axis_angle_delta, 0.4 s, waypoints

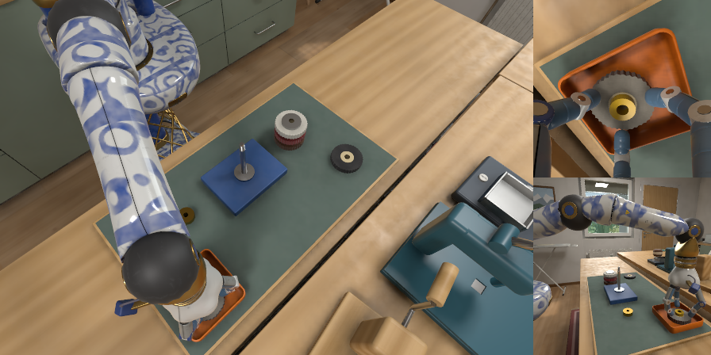R 669 -217 847, 1 0 -100, -56 83 -1, 52, tips 0 -33 146, 30 17 147, -29 17 146. Base. Camera 786 -190 1411, -33 35 -88, 69 72 2

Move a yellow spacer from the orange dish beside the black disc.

position: -0.1 0.0 -0.4; gripper: 3.7; thumb: 0.0 0.5 0.0; index: -0.7 -0.4 -0.1; middle: 0.7 -0.4 -0.1
